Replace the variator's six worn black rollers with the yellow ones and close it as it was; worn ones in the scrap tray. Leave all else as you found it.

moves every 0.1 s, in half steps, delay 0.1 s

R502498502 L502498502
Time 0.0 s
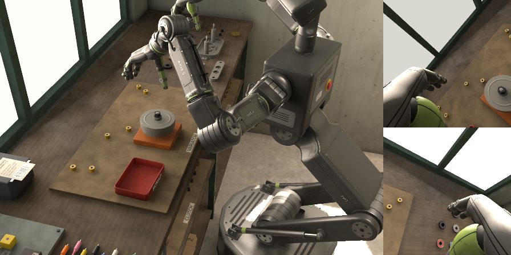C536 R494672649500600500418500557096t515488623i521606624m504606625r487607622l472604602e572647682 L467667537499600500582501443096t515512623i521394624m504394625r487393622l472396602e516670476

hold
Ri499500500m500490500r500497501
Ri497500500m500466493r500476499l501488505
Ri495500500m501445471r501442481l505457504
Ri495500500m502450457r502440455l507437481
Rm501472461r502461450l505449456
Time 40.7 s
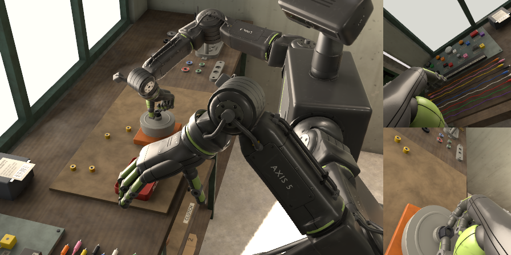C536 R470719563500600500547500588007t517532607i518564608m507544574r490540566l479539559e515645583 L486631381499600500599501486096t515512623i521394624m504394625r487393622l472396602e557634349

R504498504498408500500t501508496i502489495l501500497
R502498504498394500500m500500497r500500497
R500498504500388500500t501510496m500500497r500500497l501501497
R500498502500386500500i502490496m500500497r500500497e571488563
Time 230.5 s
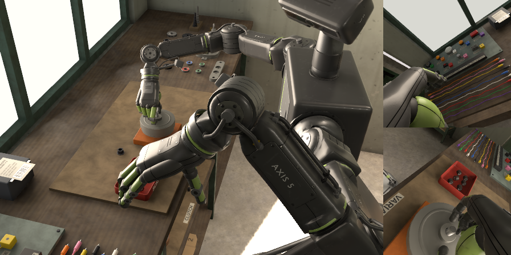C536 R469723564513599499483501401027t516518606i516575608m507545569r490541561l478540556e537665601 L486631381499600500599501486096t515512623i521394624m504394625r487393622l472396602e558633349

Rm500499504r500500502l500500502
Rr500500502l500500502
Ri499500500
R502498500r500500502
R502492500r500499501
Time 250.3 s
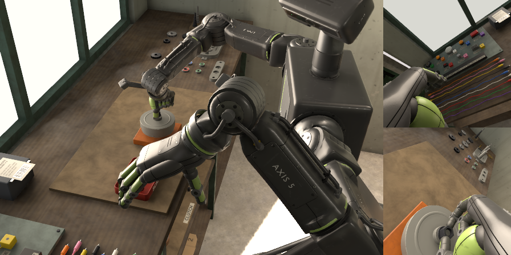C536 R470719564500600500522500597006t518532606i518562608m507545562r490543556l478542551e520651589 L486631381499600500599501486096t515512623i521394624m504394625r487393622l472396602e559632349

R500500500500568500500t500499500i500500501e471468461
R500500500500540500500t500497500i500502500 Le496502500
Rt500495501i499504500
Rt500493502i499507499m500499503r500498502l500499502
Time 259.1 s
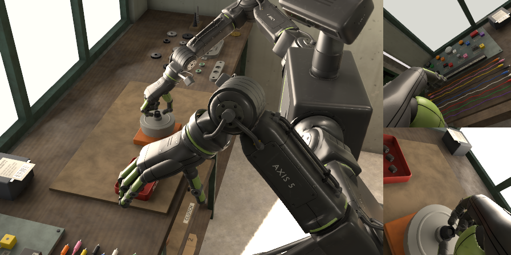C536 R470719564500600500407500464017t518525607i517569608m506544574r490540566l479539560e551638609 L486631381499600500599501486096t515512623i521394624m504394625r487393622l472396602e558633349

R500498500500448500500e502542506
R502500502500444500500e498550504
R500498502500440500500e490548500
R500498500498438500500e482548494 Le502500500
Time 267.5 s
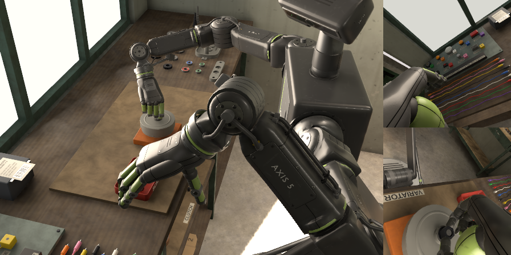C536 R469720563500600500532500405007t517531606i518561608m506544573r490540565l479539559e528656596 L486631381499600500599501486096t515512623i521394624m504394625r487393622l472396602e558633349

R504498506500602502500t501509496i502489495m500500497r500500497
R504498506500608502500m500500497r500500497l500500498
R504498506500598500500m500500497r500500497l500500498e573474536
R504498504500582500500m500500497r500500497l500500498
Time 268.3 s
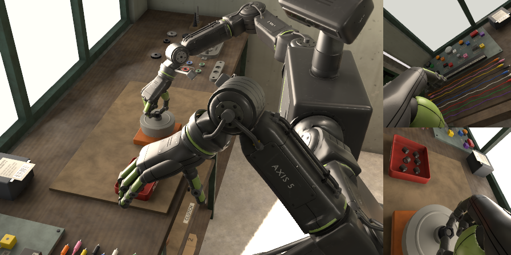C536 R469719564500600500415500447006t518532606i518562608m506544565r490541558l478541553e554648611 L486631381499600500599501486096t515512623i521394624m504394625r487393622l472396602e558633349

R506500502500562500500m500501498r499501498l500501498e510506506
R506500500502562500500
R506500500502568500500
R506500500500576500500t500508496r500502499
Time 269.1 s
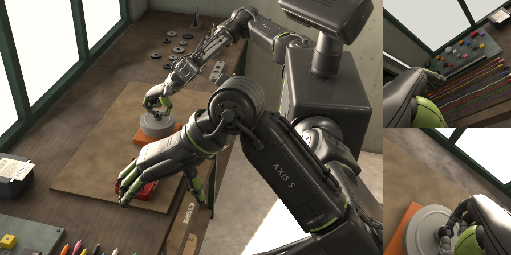C536 R470720564500600500413500550006t518532606i518562608m506545563r490543556l478542551e546652608 L486631381499600500599501486096t515512623i521394624m504394625r487393622l472396602e559632349

R504500498502620500500e405516436
R502500498502618500500
R502500498500618498500e423500434
R504500498500618498500e429468433
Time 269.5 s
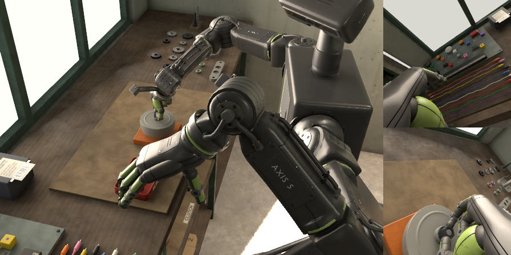C536 R470720564499600500484500599006t517532606i518562608m506545563r490543556l478542551e527656596 L486631381499600500599501486096t515512623i521394624m504394625r487393622l472396602e558633349

R502500498502612498500t501506497i502491495e437452435
R502500498502588498500t500502499i501497499e457458447
R502498498500558500500t500499500i500501500e475470467
R502498500500530500500t499496501i499503500
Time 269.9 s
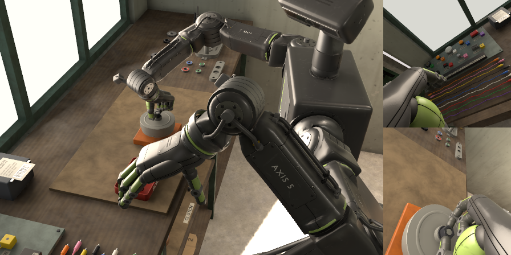C536 R470720563500600500555500584006t518532606i518562608m506545563r490543556l478542551e515648583 L485631381499600500599501486096t515512623i521394624m504394625r487393622l472396602e558633349

Rt499494501i499505500
Rt499493501i499507499m500499505r500498504l501498502
R502498502500500500500t500497500i500505500m500500506l500499503
R500498502500498500500i500502499m500500506r500498507l501498506
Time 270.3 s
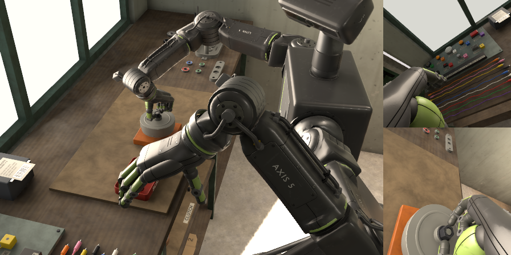C536 R470720563500600500561500579016t517525607i517568608m506544566r490542557l478541552e514646581 L486631381499600500599501486096t515512623i521394624m504394625r487393622l472396602e559633349

R500498502500480500500m500500506r500500504
R502498502498456500500i500499500m500499505r500500503l500500503
R504498504498426500500r500500502l500500502e521478526
R504498504500402502500r500500502l500500502
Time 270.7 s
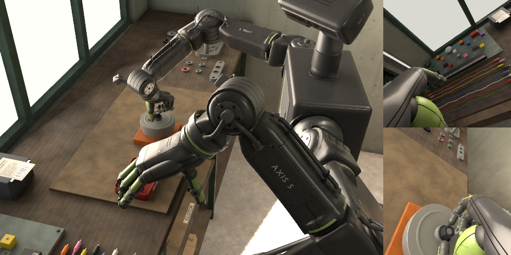C536 R470720563501600500541500591016t517525607i517569608m506543573r490541563l478540557e515645582 L486631381499600500599501486096t515512623i521394624m504394625r487393622l472396602e559633349

R502498504500388500500m500500501r500500502l501499502e541470543
R502500504498384500500
R502498504498384500500r500499501
R502498502498384500500r500499501
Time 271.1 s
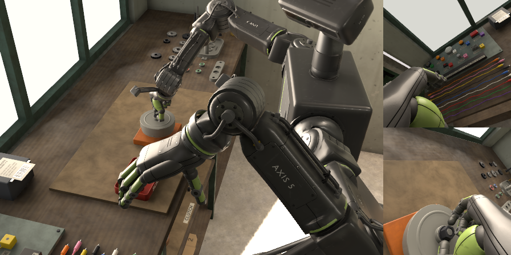C536 R470720564500600500459500591015t517526607i517569608m506543574r490541565l479539559e524640592 L486631381499600500599501486096t515512623i521394624m504394625r487393622l472396602e559633349

R500498504500384500500
R500498504500386500500
R500498504498400500500
R500498504498414500500
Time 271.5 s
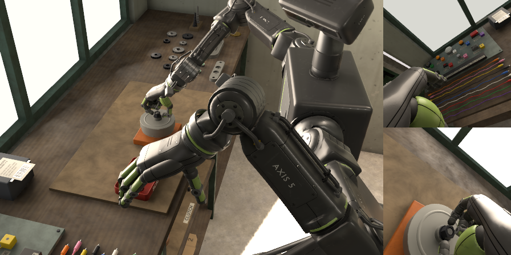C536 R470720564501600501404501529015t517526607i517569608m506543574r490540566l479539559e542640605 L486631381499600500599501486096t515512623i521394624m504394625r487393622l472396602e559632349

R498498502498422500500e534488513
R498498502498436500500
R498498502498448502500
R500498502498452500500
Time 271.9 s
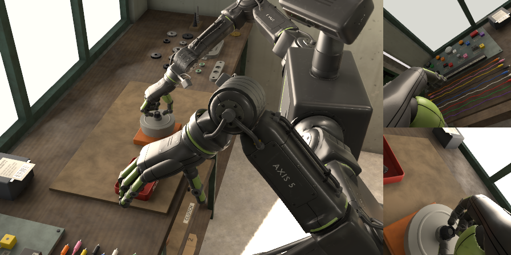C536 R470720564501600500403501475015t517526607i517569608m506543574r490540566l479539560e550638609 L486631381499600500599501486096t515512623i521394624m504394625r487393622l472396602e559632349

R500498502500452500500e498506500
R498498502500452502500e504530506
R500500502500448500500e502544506
R500498502500444500500e494548502
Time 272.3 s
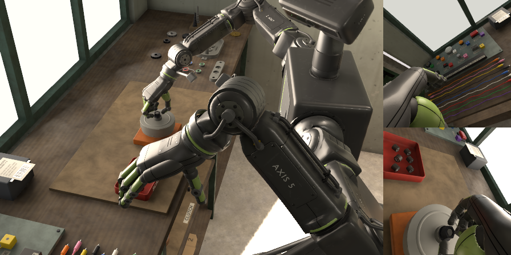C536 R469720565500600500418500443015t517526607i517569608m506543574r490540566l479539559e551640609 L486631381499600500599501486096t515512623i521394624m504394625r487393622l472396602e559633349

R502498500500440500500e488550498 Le500500500
R502498498500434500500e480550490
R500500498500414500500
R500500498498394500500
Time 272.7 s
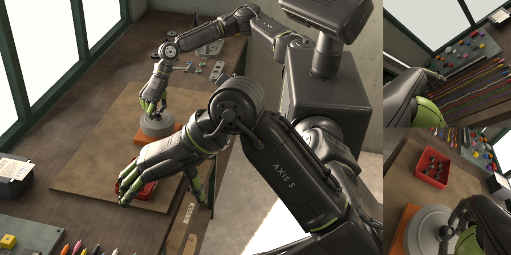C536 R469720564500600501453501412015t517526607i517569608m506543574r490540566l479539559e548650609 L486631381499600500599501486096t515512623i521394624m504394625r487393622l472396602e559632349

R500498496498384500500
R500498498500390500500t500505500i500495500
R500498498500416500500
R502498500500444500500i501495500
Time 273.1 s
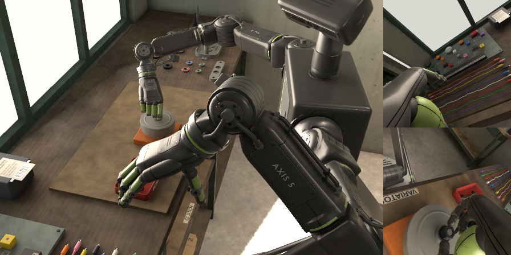C536 R469720563500600499531499405012t517528607i517566608m506543574r490540566l479539559e531656599 L485631381499600500599501486096t515512623i521394624m504394625r487393622l472396602e559632349

R504498502502472500500i501495500
Ri501495500
Rt500497500i500495500
Rt501502498i501496498
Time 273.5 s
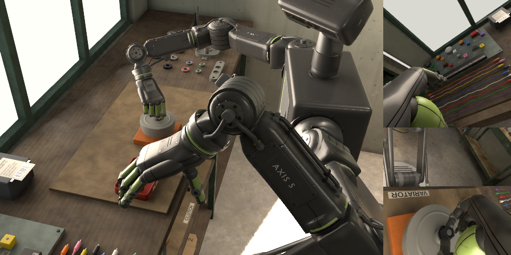C536 R469720563500600500548500412007t517530607i518561609m506543574r490540566l479539560e526657594 L486631381499600500599501486096t515512623i521394624m504394625r487393622l472396602e559632349

Rt502510495i502490494m500500497r500500498l500500498
R500498504500504500500t502517492i503485490r500500497
R502498504500522500500t502516492i503484489m500500497l501500497
R502498504500546500500t502518491i503481488m500500497r500500497
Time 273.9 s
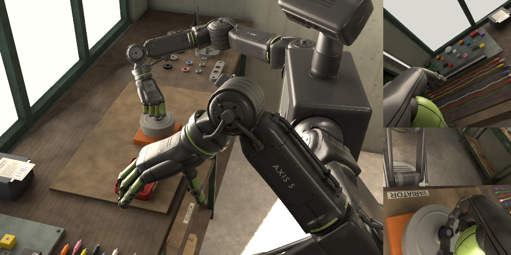C536 R469720563500600500542500409006t518531606i520561608m506543571r490540563l479539557e527657595 L485631381499600500599501486096t515512623i521394624m504394625r487393622l472396602e559632349

R504498506500578500500m500500497r500500497l501501497e559490547
R502500506502602502500m500500497
R504500506502608502500m500500497r500500497l500500498
R504500506500606502500m500500497l500500498e583480544
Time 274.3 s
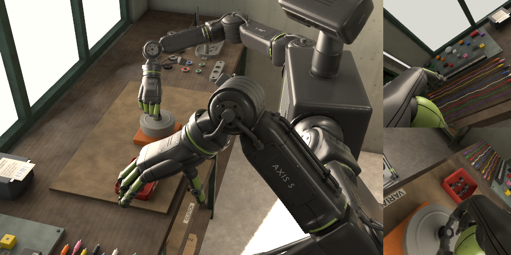C536 R469720564500600501486501401006t518532606i518561609m507543568r490540561l479540555e537655603 L486631381499600500599501486096t515512623i521394624m504394625r487393622l472396602e559633349

R504500504498590502500m500500497r500501497l500500498
R504500504498576502500e542476519
R506500504500568500500m500501498l500501498
R506500504500564500500
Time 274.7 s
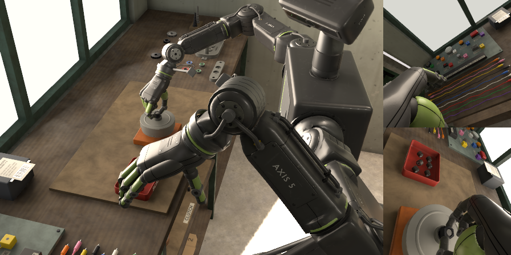C536 R469720564500600500429500429006t518532607i518561609m507543565r490541558l479540553e551651610 L486631381499600500599501486096t515512623i521394624m504394625r487393622l472396602e559632349

R506500502500562500500t501517490m500501498r499501499
R506500502500560500500e504486500
R506500502500558500500l500501499
R506500500500560500500r500501499
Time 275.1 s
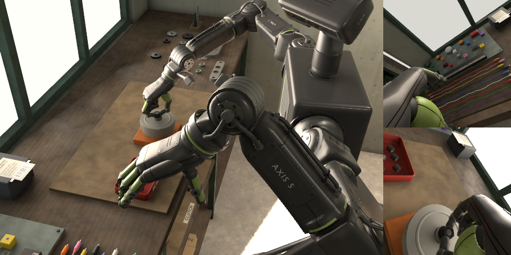C536 R469720564501600500405501467006t518532606i518561609m507545563r490542557l478541551e554648611 L486631381499600500599501486096t515512623i521394624m504394625r487393622l472396602e559633349

R506500500500570500500
R506498500500578502500
R506498500502576502500
R506498500502570500500e454502481
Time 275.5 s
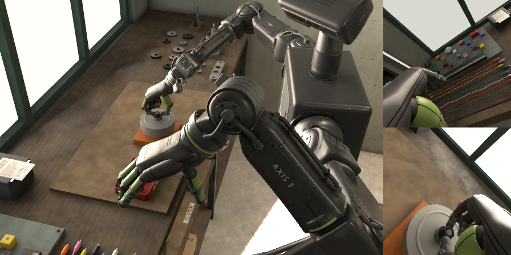C536 R470720564500600500403500526006t518532607i518561609m507545563r490542556l478542550e549650609 L486631381499600500599501486096t515512623i521394624m504394625r487393622l472396602e559632349

R506498500500566500500
R506498500500566500500
R506498500500566500500e445504469
R506498500502566500500
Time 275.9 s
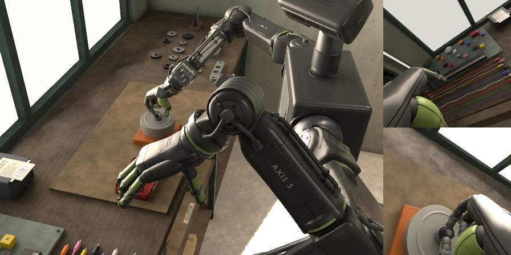C536 R470720564500600499423500564006t516532607i518561609m507545563r490542556l478542550e541650605 L485631381499600500599501486096t515512623i521394624m504394625r487393622l472396602e558633349

R506498500502566500500
R506498500500562498500
R506498500500550498500e463502473
R506500500500534500500
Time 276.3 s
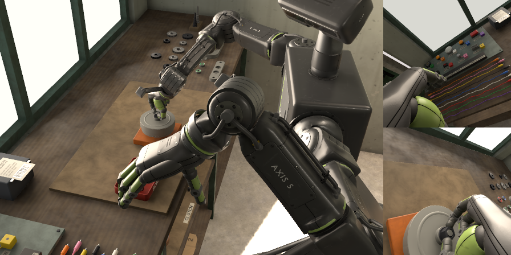C536 R470720564500600500459500591006t513532607i518562609m507545563r490542556l478542550e530652598 L485631381499600500599501486096t515512623i521394624m504394625r487393622l472396602e558633349

R508500500500520500500
R508500500500508498500
hold
hold
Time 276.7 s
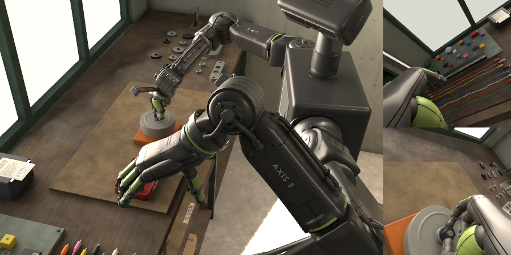C536 R470720564499600500469500595006t512532607i518562609m507545563r490542556l478542550e527652596 L485631381499600500599501486096t515512623i521394624m504394625r487393622l472396602e559632349

Rt505509495i502489494
Rt499500500i500499500
Rt500498500i500502500
Rt499495501i499504500
Rt500491501i498508499m500499503r500499502l500499501
Rt503495500i498507498m500499506r500497503l500499503
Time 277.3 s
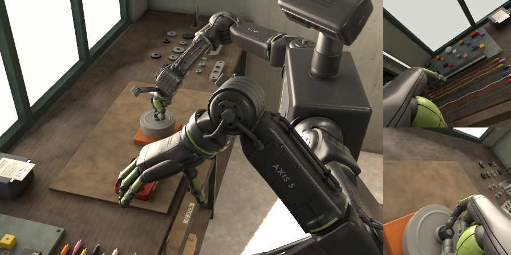C536 R470720564500600500470500595009t512530607i518564610m507545563r490542556l478542550e527652596 L486631381499600500599501486096t515512623i521394624m504394625r487393622l472396602e559632349

Rt504498499i499504498m500500507r500499506l501498506
R502498502t504501499i500500499m500500506r500499504l500500504
R502498502m500500506r500500503l500499502
Ri500498500r500500502l500500502
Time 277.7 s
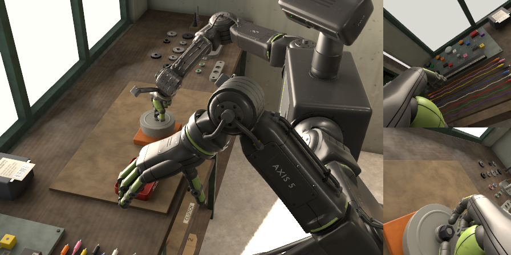C536 R470720564500600500470500596017t515525607i517570608m507544570r490540561l478540555e527652595 L486631381499600500599501486096t515512623i521394624m504394625r487393622l472396602e559632349

Rt501500500i500499500r500500502
Rr500500502
Rr500500502l501500502
R502494502r500500502
R502488502r500500502
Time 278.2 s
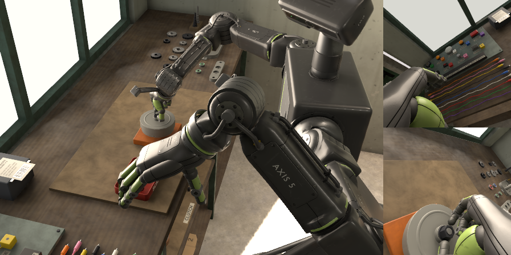C536 R470720564500600500470500595016t517525607i517569608m507544574r490540564l478540558e527652595 L486631381499600500599501486096t515512623i521394624m504394625r487393622l472396602e559632349

R502478502l500500501
R504464504500498500500
R512448516500488500500t498489503i498512503
R525432531500472500500t497483510i498514509
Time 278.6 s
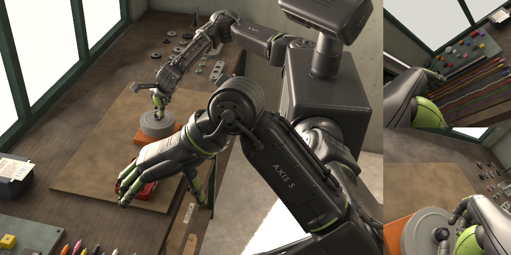C536 R471714564500600500468500595016t517525607i517569608m507544574r490540566l479539559e530649598 L486631381499600500599501486096t515512623i521394624m504394625r487393622l472396602e559632349

R539424555498454500500t498486509
R556430577498438500500i500507506
R566446589500430500500t500497503
R568466593500426500500
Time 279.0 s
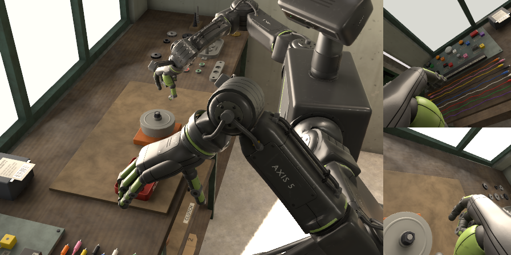C536 R478700575500600500441500581039t515510616i515583617m507544574r490540566l479539559e549645609 L486631381499600500599501486096t515512623i521394624m504394625r487393622l472396602e559632349

R560484581500432500500i500501501
R543494559500450500500
R525500533500470500500
R508500514500486498500
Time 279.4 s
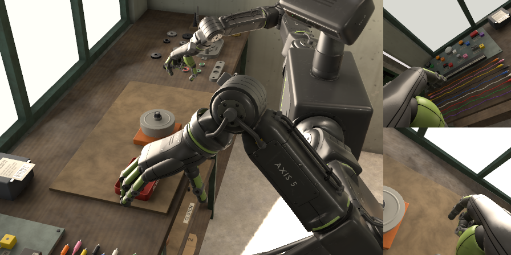C536 R491696592499600500410500544041t515508618i515586618m507544574r490540566l479539559e583649614 L486630381499600500599501486096t515512623i521394624m504394625r487393622l472396602e559632349

hold
hold
hold
R500500500
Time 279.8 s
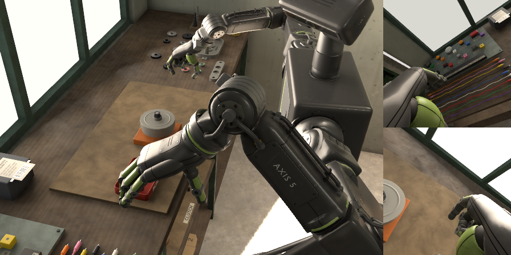C536 R492696594500600500408500538041t515508618i515586618m507544574r490540566l479539559e586650614 L486631381499600500599501486096t515512623i521394624m504394625r487393622l472396602e559632349

hold
R498502500
hold
hold
hold
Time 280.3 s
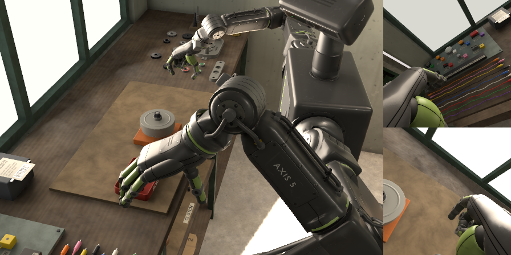C536 R492696594500600500408500538041t515508618i515586618m507544574r490540566l479539559e585650614 L486631381499600500599501486096t515512623i521394624m504394625r487393622l472396602e559632349

hold
hold
hold
hold
